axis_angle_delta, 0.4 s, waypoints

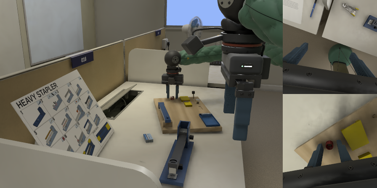R 743 -588 41, -2 0 -100, -99 13 2, 36. L 588 370 310, 0 0 -100, 0 -100 0, 110. Camera 678 847 500, 16 -94 -30, -99 -16 0

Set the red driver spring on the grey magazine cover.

right position: 0.0 0.0 0.0; rotation: -0.37 -0.91 -0.19 0.1; gripper: 0.9
left position: 0.0 0.0 0.0
